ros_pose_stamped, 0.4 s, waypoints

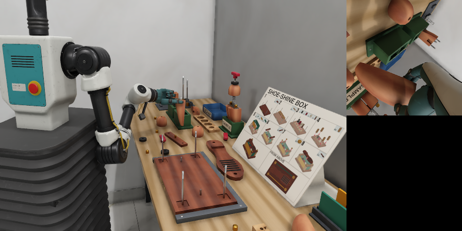R 421 -417 156, 20 -97 -13, 93 23 -28, 32, tips 14 22 124, 23 68 125, 7 70 125, -11 43 56, -22 42 51. Base. Camera -845 -657 536, 92 20 -33, 21 -98 -1
pose: {position: {x: 0.4214, y: -0.4169, z: 0.1561}, orientation: {x: 0.387, y: 0.643, z: -0.484, w: 0.450}}
gripper: {position: 0.0315}
thumb: {thumb_x: 0.0143, thumb_y: 0.0222, thumb_z: 0.1241}
index: {index_x: 0.0231, index_y: 0.0678, index_z: 0.1250}
middle: {middle_x: 0.0066, middle_y: 0.0696, middle_z: 0.1250}
ring: {ring_x: -0.0105, ring_y: 0.0433, ring_z: 0.0556}
little: {little_x: -0.0220, little_y: 0.0418, little_z: 0.0509}
base: {forward: 0.0000, left: 0.0000, turn_left: 0.000}

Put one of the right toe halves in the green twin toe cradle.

pose: {position: {x: 0.4222, y: -0.4144, z: 0.1570}, orientation: {x: 0.386, y: 0.643, z: -0.485, w: 0.450}}
gripper: {position: 0.0174}
thumb: {thumb_x: 0.0167, thumb_y: 0.0471, thumb_z: 0.1171}
index: {index_x: 0.0220, index_y: 0.0591, index_z: 0.1227}
middle: {middle_x: 0.0054, middle_y: 0.0569, middle_z: 0.1204}
ring: {ring_x: -0.0103, ring_y: 0.0430, ring_z: 0.0556}
little: {little_x: -0.0213, little_y: 0.0410, little_z: 0.0512}
base: {forward: -0.0145, left: -0.0217, turn_left: 0.049}
